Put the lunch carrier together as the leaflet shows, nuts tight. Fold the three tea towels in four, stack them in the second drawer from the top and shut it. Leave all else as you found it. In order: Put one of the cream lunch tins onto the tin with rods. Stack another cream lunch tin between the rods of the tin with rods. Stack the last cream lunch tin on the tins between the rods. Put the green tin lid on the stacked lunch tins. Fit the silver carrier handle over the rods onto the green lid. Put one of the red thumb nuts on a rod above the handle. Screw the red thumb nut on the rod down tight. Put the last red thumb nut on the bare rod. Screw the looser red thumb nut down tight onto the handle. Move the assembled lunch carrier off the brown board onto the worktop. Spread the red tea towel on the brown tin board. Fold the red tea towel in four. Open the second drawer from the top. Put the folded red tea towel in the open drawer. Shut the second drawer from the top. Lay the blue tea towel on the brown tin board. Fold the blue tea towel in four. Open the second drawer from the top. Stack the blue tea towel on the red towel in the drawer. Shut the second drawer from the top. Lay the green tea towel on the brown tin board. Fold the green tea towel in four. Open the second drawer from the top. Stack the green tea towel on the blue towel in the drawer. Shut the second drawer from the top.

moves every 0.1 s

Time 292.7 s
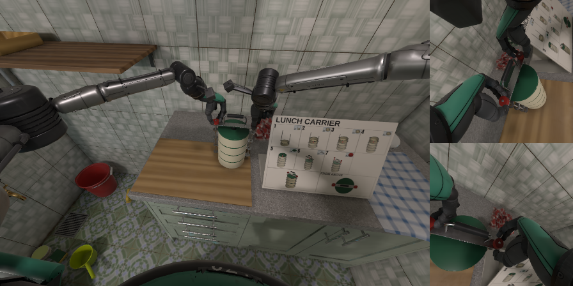C545 R535588370501600501538499592028t515525624i524569625m507569625r490540561l478539555e581507290 L496588377500600500423500436018t515470624i524438626m506436625r489457556l478458551e412538309 E508545

R499499500500482500500t500499501r500500502l500501503
R500499499500474500500r500500502
R500498500500469500500r500500502
R500499500500467500500r500500502l501500502
R500499500500467500500r500500502
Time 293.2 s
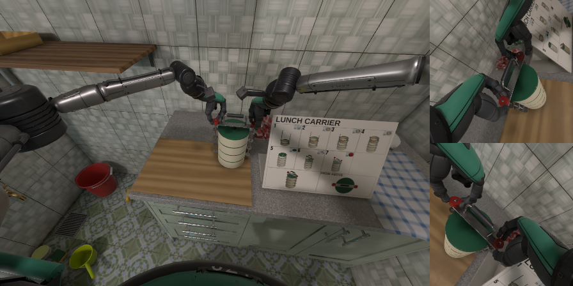C545 R535588370501600500494500600029t515524625i524569625m507569625r490540564l478540558e589508286 L496588377500600500423500436018t515470624i524438626m506436625r489457556l478458551e412538309 E508545

R500499499500467500500r500500502
R499499500500471500500l500499501
R500499500500478500500r500500501
R500500500500485501500
hold
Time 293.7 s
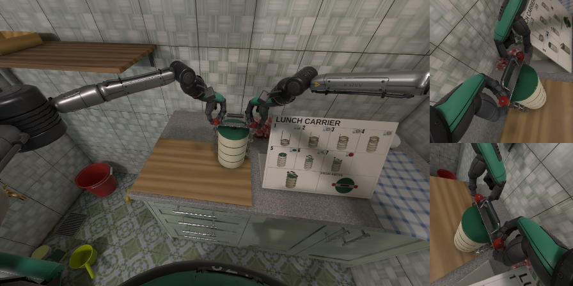C545 R535588370500600500449500586029t515524625i524569625m507569625r490540566l478539560e595516284 L496588377500600500423500436018t515470624i524438626m506436625r489457556l478458551e412538309 E508545

hold
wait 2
Rt500504500i499498500m500497500
Rt500506500i499496500m500495500
Rt500506500m500495500
Rt500505500i500496500m500495500
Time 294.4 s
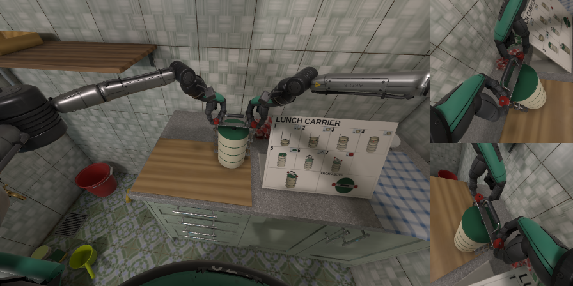C545 R535588370500600500449500586021t515529625i523566625m507565626r490540566l478539560e596516284 L496588377500600500423500436018t515470624i524438626m506436625r489457556l478458551e412538309 E508545

Rt500502499i501500500m499499499
Rt501509497i500497499m499495498r500500499l501500498
Rt501517495i499493498m499492497r500500497l501500497
Rt502520493i498490497m500490496
Rr500500497l501500497
R500499499500504499500t502517495r500500497
R500499499500510499500t501513496i499493498m500493497l501501497
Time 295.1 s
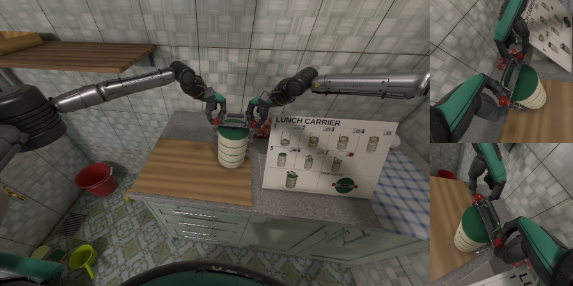C545 R535588370500600500449500586017t515532624i524565625m506564625r490540562l479539556e595515284 L496588377500600500423500436018t515470624i524438626m506436625r489457556l478458551e412538309 E508545

R500499500500516500500r500500497e492484501
R500500499500520500500m500493498l500500498
R500500499501521500500t501513496r500501497l500500498e493493503
R500500500500522500500
R500500500500522500500
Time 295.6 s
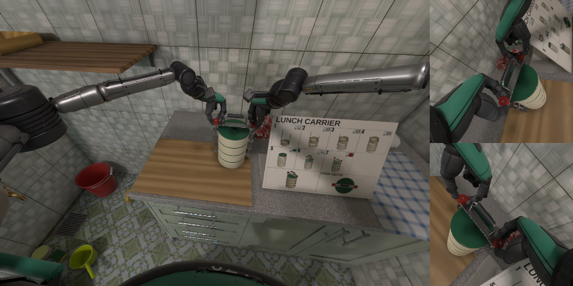C545 R535588370500600501483500599017t515532624i524565625m507564625r491541558l479540553e592510285 L496588377500600500423500436018t515470624i524438626m506436625r489457556l478458551e412538309 E508545

R500500500500522500500t501512497m499494498r499501498l500501499
R500500500500522500500
R500500500500522500500i499494499l500501499
R500500499500522500500t501512497m500495498r500501499l500501499
R500500499500521500500
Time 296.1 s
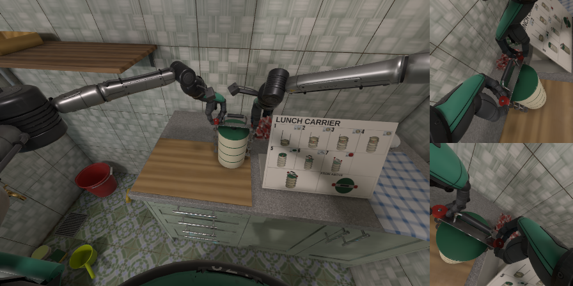C545 R535588370500600501524499597017t515531624i524565625m506563625r490542556l478541551e585508288 L496588377500600500423500436018t515470624i524438626m506436625r489457556l478458551e412538309 E508545

R500501500500517499500t501510497r500502499
R500501500500512499500i498495498m500496498
R501500500500507500500
Rt501511497
Rt501514496i499493498m500495498
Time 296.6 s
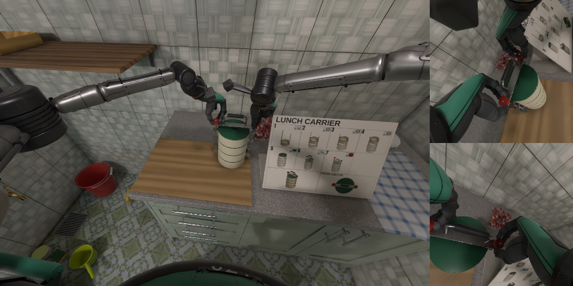C545 R535588370500600501543499591018t515531624i523565625m506563625r490543556l478541551e581508290 L496588377500600500423500436018t515470624i524438626m506436625r489457556l478458551e412538309 E508545

Rt501518494i499491497m500493497
Rt501514496i499493498m500495498
Rt500504499i499498500m500498500
Rt500499500i500501500m500501500
Rt500498500i500502500m500502500
Rt500498500i500502500m500502500
Rt500498500i500503500m500503500
R499500499t500497500i500503500m500504500
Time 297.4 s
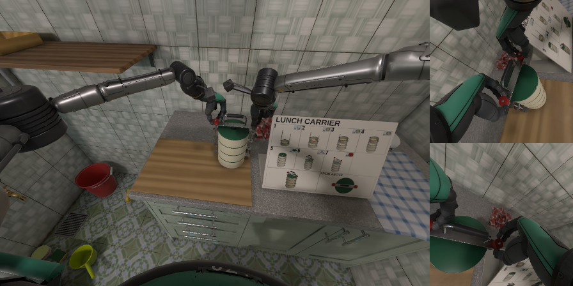C545 R535588370501600501542499591024t515528624i524568625m506566625r490543556l478541551e581508290 L496588377500600500423500436018t515470624i523438626m506436625r489457556l478458551e412538309 E508545

Ri500501500
Rt500497500r500499502l500499502
Rm500501500r500498506l501498505
R499499500500499500500i500501500r500498504l500499504
R499499500500493500500m500501500r500497504
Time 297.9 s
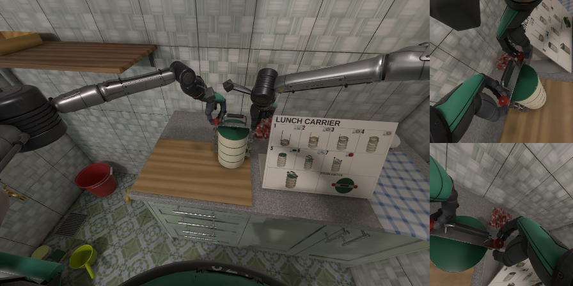C545 R535588370500600501541499591029t515525624i524569625m506569625r490541560l478540555e581508290 L496588377500600500423500436018t515470624i523438626m506436625r489457556l478458551e412538309 E508545

R500499500500486500500r500498504l500500502
R501499499500478500500
R500499499500471500500
R500499499500467500500r500500502l500500502
R500500500500467500500
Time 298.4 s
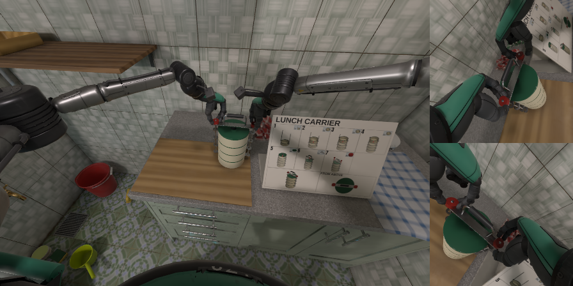C545 R535588370501600501493499600030t515525624i524569625m506569625r490539565l478540558e589510286 L495588377500600500423500436018t515470624i523438626m506436625r489457556l478458551e412538309 E508545

R500500500500468500500
R500499500500469500500r500501501l501500501
R499499500500474500500
R500499500500481500500
R500499500500489500500l500499501
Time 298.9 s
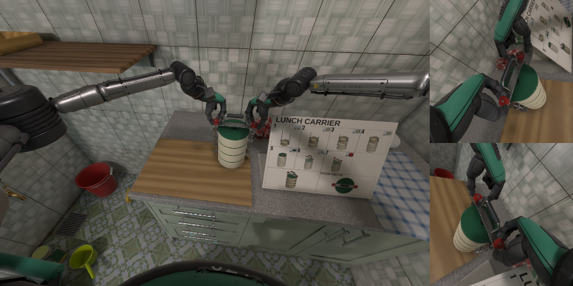C545 R535588370501600500450500587030t515525624i524569625m506569625r490540566l479540559e596516284 L496588377500600500423500436018t515470624i523438626m506436625r489457556l478458551e412538309 E508545

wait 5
R499500499
hold
R499500499
R500500499
hold
hold
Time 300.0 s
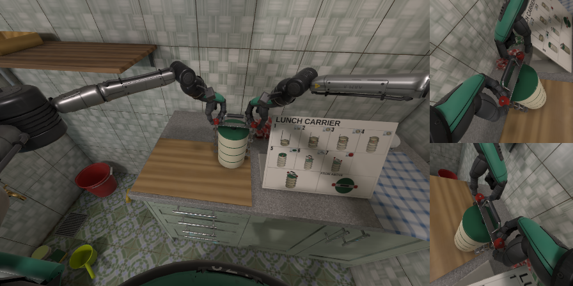C545 R535588370501600500449500586030t515525624i524569625m506569625r490540566l479539560e596517284 L496588377500600500423500436018t515470624i523438626m506436625r489457556l478458551e412538309 E508545

R500499501
Rt500503500i500498500m500498500
R500500500t500505500i500496500m500496500
Rt500505500m500496500
Rt500505500i500496500m500496500 Lt501488497
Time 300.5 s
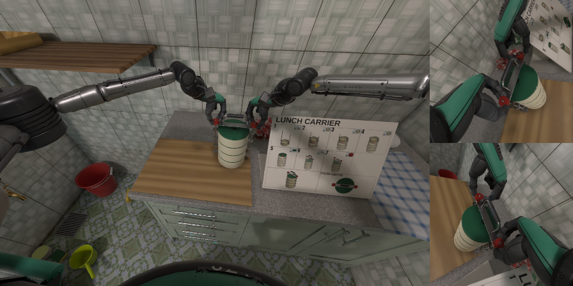C545 R535588370501600501449500586023t515528624i524566625m506566625r490540566l479539560e596517284 L496588377500600500423500436018t515470624i523438626m506436625r489457556l478458551e412538309 E508545

Ri500496500m500495500
Rt499500500i500501500m500499500
Rt500508498i499497499m500497499r500500499l500500499
Rt501516495i499494498m500494497r500500497l501500497
Rt502520493i499490497m500491496
Rt502519493r500500497l501501497
R499499500500501500500t502519493i498489497m499489496r500500497l501501497
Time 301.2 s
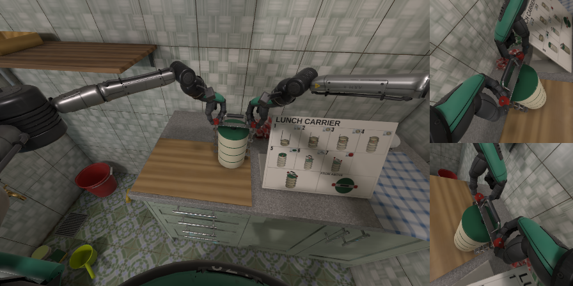C545 R535588370501600500449500586017t516532624i524565625m506564625r490540563l479539557e596517284 L495588377500600500423500436018t515470624i523438626m506436625r489457556l478458551e412538309 E508545

R499499500500504500500 Lt500489497
R499499500500509500500r500500497l500500498
R500499500500515500500m500491496r500500497l500500498
R500499500500520500500
R500500500500522500500r500501498l500501498e489485503
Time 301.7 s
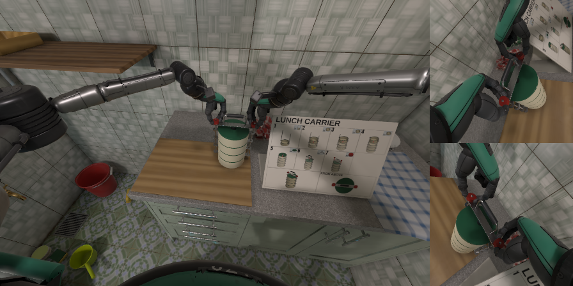C545 R535588370500600500468500595017t515532624i524564625m506563625r490540559l479540553e594513284 L496588377500600500423500436018t515470624i524438626m506436625r489457556l478458551e412538309 E508545

R500500500500522500500
R500499500500522500500
R500500500500522500500i499491497m500492497r499501499l500501499
R500500500500522500500
R501500500500522499500
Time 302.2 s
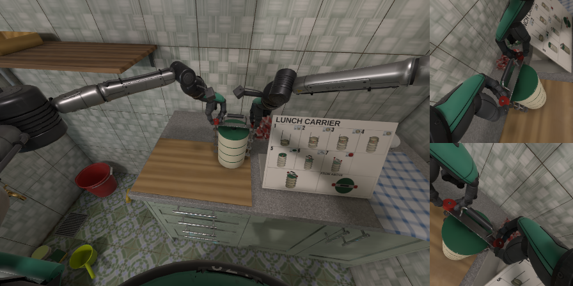C545 R535588370500600500508500600016t516532624i524564625m506563625r490541557l478541551e588509287 L496588377500600500423500436018t515470624i524438626m506436625r489457556l478458551e412538309 E508545

R500500500500522499500t501519494r500501499
R500500500500521500500
R501500500500517500500
R501500500500513500500
R501500500500507500500
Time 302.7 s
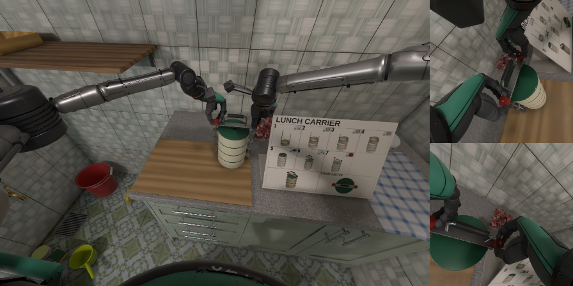C545 R535588370500600501541499591016t515532624i524564625m506563625r490542556l478541551e581508290 L496588377500600500423500436018t515470624i524438626m506436625r489457556l478458551e412538309 E508545

Rt502518494i498492498m500493498r500501499
hold
Rm500494498
Rt501513496i499494498m500495498
Rt500504499i500498499m500498499
Rt500499500i500501500m500501500
Rt500499500
Rt500499500i500502500m500502500
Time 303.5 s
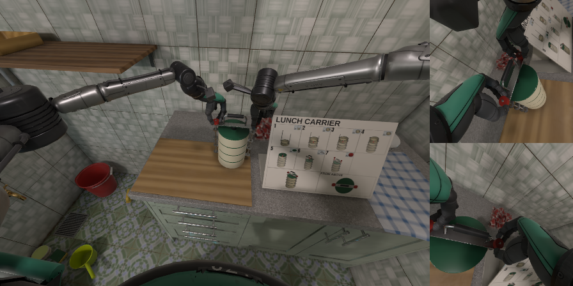C545 R535588370500600501542499591020t515529624i524565625m506564625r490543556l478541551e581508291 L496588377500600500423500436018t515470624i524438626m506436625r489457556l478458551e412538309 E508545

Rt500498500i500503500m500503500
Rt499497500i500504500m500504500
Rt499497500
Rt500497500i500501500m500502500r500499502l500499501
Rl501498503
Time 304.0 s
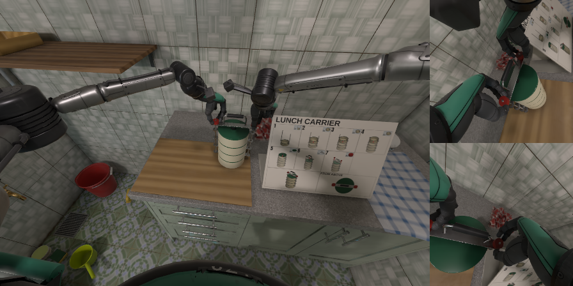C545 R536589370500600501542499591027t515526624i524569625m506568625r490543556l478541551e581508290 L496588377500600500423500436018t515470624i523438626m506436625r489457556l478458551e412538309 E508545

R499500500500499500500i499500500m500501500r500498506l500498505
R499500500500493500500r500499504l500499503
R500499500500486500500l500500502
R500499499500478500500r500500502l501500502
R500499499500471500500e518500490
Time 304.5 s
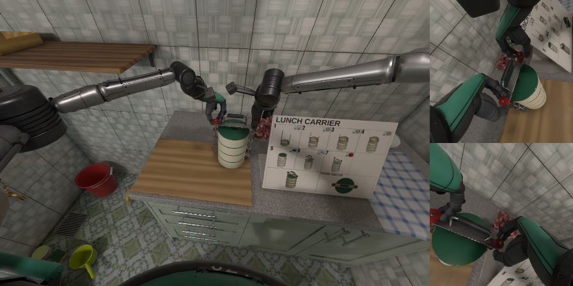C545 R535589370501600500524500597029t515525624i524569625m506569625r490541561l478539556e585509289 L496588377500600500423500436018t515470624i524438626m506436625r489457556l478458551e412538309 E508545

R500499500500467500500r500500502
R500499500500467500500r500500502l500500502
R500499500500468500500r500500502
R500499500500469500500r500500502l500500502
R500499500500474500500r500500502
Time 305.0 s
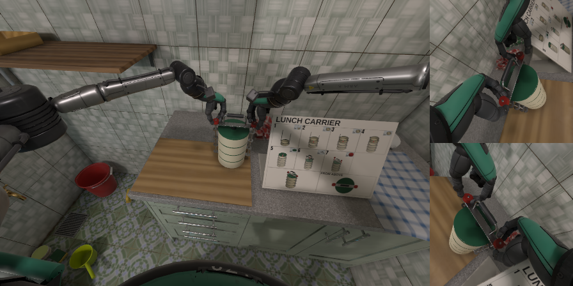C545 R535588370501600500465500594029t515525624i523569625m506569625r490541565l479539559e593512284 L496588377500600500423500436018t515470624i523438626m506436625r489457556l478458551e412538309 E508545

R500500500501480501500
R500500500501489500500r500499501
hold
hold
hold
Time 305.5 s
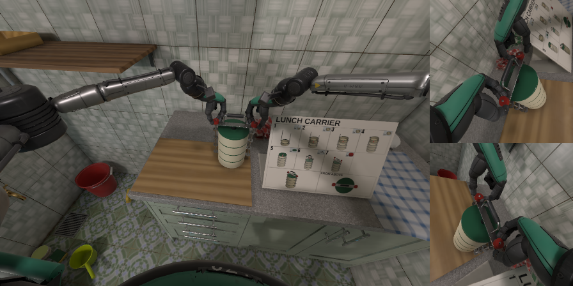C545 R535588370501600501449499586029t515525624i523569625m506569625r490540566l479539559e596516284 L496588377500600500423500436018t515470624i523438626m506436625r489457556l478458551e412538309 E508545

Rt500505500i500496500m500496500
hold
Rt500505500i500496500m500495500
Rt500504500i500496500m500496500
Rt500501500i500501500m501500500
Rt501508497i500497499m500497498r500500499l500500499
Rt501516495i499493498m500493497r500500497l500500497
Rt502521493i499490497m499490496l501500497
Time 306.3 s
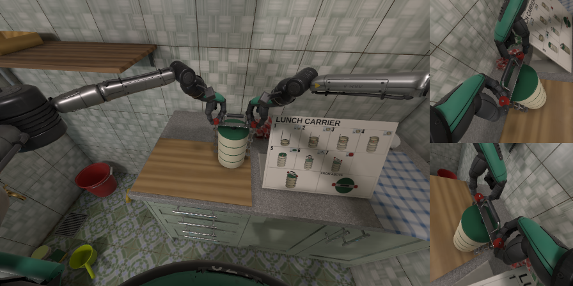C545 R535588370501600501449500586019t516531624i524565625m506564625r490540565l478539558e596516284 L496588377500600500423500436018t515470624i523438626m506436625r489457556l478458551e412538309 E508545

Rt501516495i499492498m500492497r500500497
Rt501513496i499494498m500494498r500500497l501501498
R500499500500502500500r500500497l501501498
R500499500499507500500r500500497l500500498
R500499499500512500500r500500497l500500498
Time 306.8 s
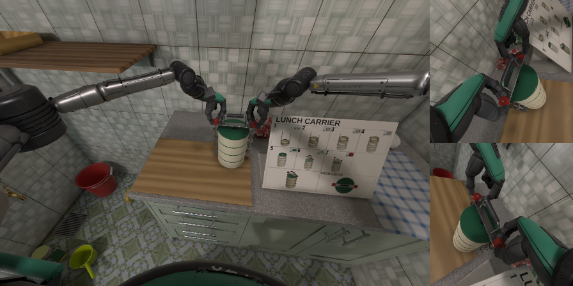C545 R535588370501600500453500588018t516531624i524564625m506564625r491540561l479540555e595515284 L496588377500600500423500436018t515470624i523438626m506436625r489457556l478458551e412538309 E508545

R500500499500518500500e491482501
R500500500500521500500r500501497l500501498
R499500500500522500500e493494503
R500500500500522500500
R500500500500522500500m500493497r499501499l500501499e493501505
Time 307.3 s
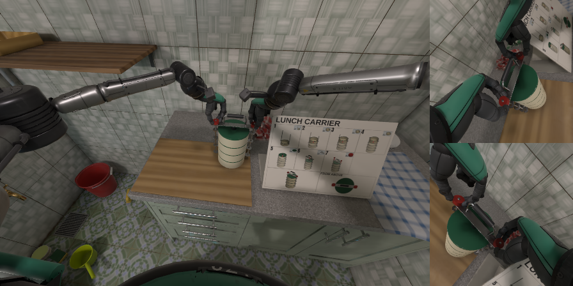C545 R535589370500600501491499600018t515531624i524564625m506564625r491541557l479541552e591511286 L496588377500600500423500436018t515470624i523438626m506436625r489457556l478458551e412538309 E508545

R500500500500522500500
R500500500500522500500
R500500500500522500500r500502499
R500500500500522500500
R500500500500519500500
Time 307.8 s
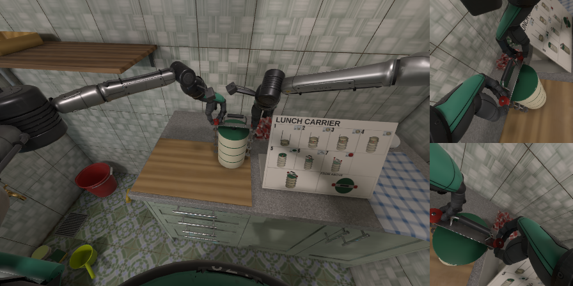C545 R535589370500600501531499595018t516531624i524564625m507564625r490543556l478542551e585510289 L496588377500600500423500436018t515470624i524438626m506436625r489457556l478458551e412538309 E508545

R500500500500515500500
R501500500500510500500
Rt501515496
Rt501517495i499493499m499492498
Rt502519494i499492498m499491497
Rt502520494
Rt501510497i499496498m500496498
Rt500499500i500501500m501500500
Rm500501500
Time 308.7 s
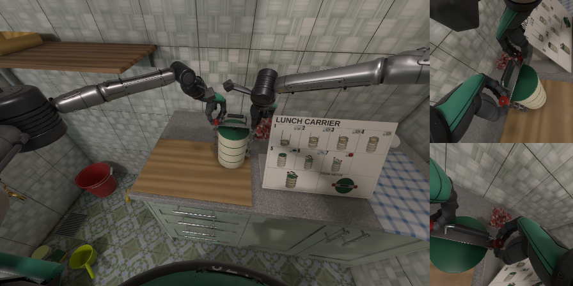C545 R535589370500600501542499591020t516529624i524564625m507564625r490543556l478542551e582510291 L496588377500600500423500436018t515470624i523438626m506436625r489457556l478458551e412538309 E508545

Rt500499500i500502500m500502500
Rt500499500i500503500m500503500
Rt500498500i500503500m500503500
Rt500498500i500503500
Rt499498500i500501500
Rm500501500r500499501l500499501
Rt500498500m500501500r500497503l500498504
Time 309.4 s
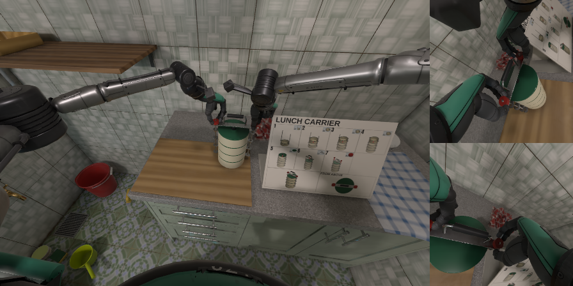C545 R536589370500600501542499591027t515526624i524568625m506568625r490543556l478541551e582510291 L496588377500600500423500436018t515470624i523438626m506436625r489457556l478458551e412538309 E508545

R499500500500496500500i499501500m500501500r500498506l500499503
R499500500500490500500t500499500m500501500l501499506
R500499499500482500500r500500503
R500499499500474500500r500500502l501499504
R500499500500469500500r500500502l500500502
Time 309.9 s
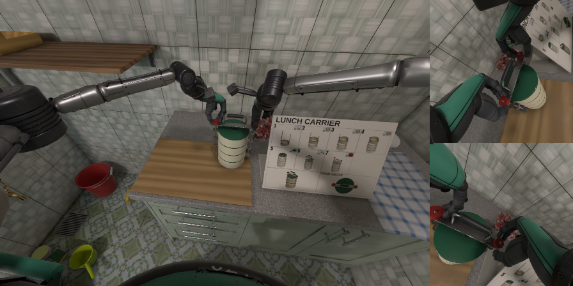C545 R535589370501600501518499598029t515525624i523569625m506569625r490540562l479539558e587511288 L496588377500600500423500436018t515470624i523438626m506436625r489457556l478458551e412538309 E508545

R500500500500467500500r500500502e517503490
R500499500500467500500r500500502l500500501
R500499500500467500500r500500502 Lt499489497i499508497m500504499
R500499500500471500500
R500499500500477500500
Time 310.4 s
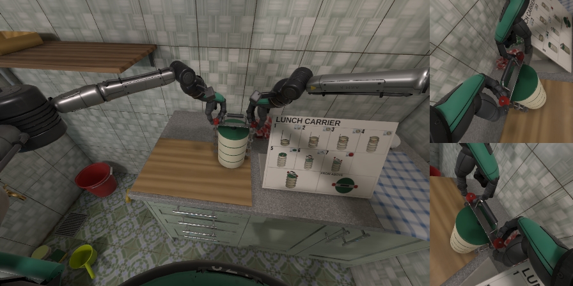C545 R535588370501600500460500592029t515525624i523569625m506569625r490540565l479539560e595514284 L496588377500600500423500436018t515470624i524438625m507436625r489457556l478458551e412538309 E508545

R500499500500485500500
hold
hold
hold
Rt500505500i500497500m500496500
hold
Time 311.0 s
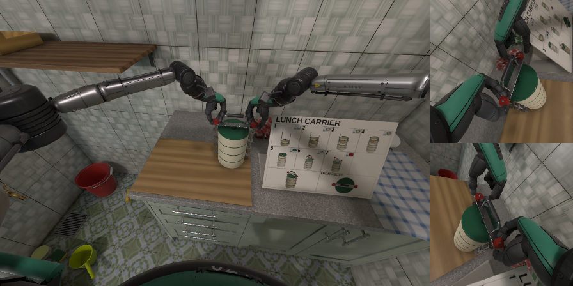C545 R536588370501600500449500586026t515527624i523568625m506567625r490540566l479539560e596517284 L496588377500600500423500436018t515470624i524438625m507436625r489457556l478458551e412538309 E508545

Ri500497500m500496500
Rt500504500i500497500m500495500
Ri500497500
Rt499500500i500501500m500499500
Rt500508497i500498499m500497498r500500499l500500499
Rt501516495i499494498m499493497r500500497l500500497
Rt502521493i499491498m499490496l501500497
Ri499491498r500500497
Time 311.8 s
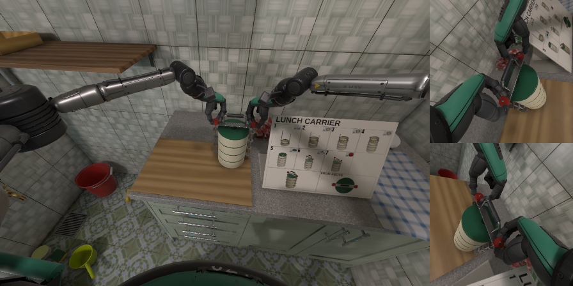C545 R536588370501600500449500586018t515532624i523565625m506564625r490540563l479539557e596517284 L496588377500600500423500436018t515470624i524438625m507436625r489457556l478458551e412538309 E508545

Ri499491498m500490496r500500497l501501498
Ri499490497l501500498
R499499500500502500500r500500497l500500498
R499500500500507500500r500500497l500500498 Lt500488496m500505498
R499500499500512500500
